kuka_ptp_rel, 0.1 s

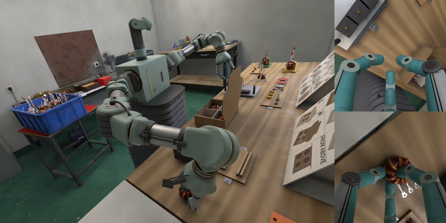R joints 94 51 -101 60 -123 129 35, 495 -456 24, -33 8 -94, -26 95 17, 19, tips 0 -17 146, 16 10 146, -15 8 146. L joints 125 68 -109 125 -106 89 4, 435 288 153, 29 -21 -93, 85 -39 35, 25, tips 0 20 147, 18 -10 146, -18 -10 147. Torso joints 257. Base. Camera 650 -725 472, -52 73 -46, 85 50 -16

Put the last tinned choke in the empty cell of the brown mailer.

R: PTP_REL {A1 0.20, A2 -0.03, A3 -0.09, A4 0.00, A5 -0.05, A6 0.20, A7 -0.09}
R: GRIP(2.3)
R: SET_thumb({thumb_x 0.0, thumb_y 1.4, thumb_z -1.5})
R: SET_index({index_x -2.4, index_y -1.3, index_z -2.1})
R: SET_middle({middle_x 1.4, middle_y -1.6, middle_z -1.7})
L: GRIP(25.5)
